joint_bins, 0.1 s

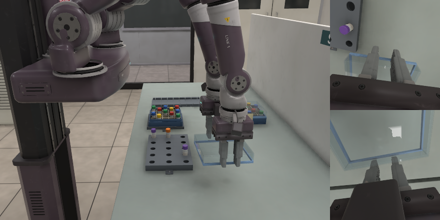R joints 3 49 22 96 -3 13 -94, 441 -213 101, 0 -1 -100, 100 8 0, 27. L joints -33 58 12 87 -1 24 -52, 426 -44 102, -1 1 -100, 100 8 -1, 26. Torso joints 883. Base. Camera 271 -899 510, 0 94 -35, 100 0 -1

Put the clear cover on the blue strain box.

115 125 131 133 128 123 140 99 136 119 135 142 128 115 119 71 128 128 128 128
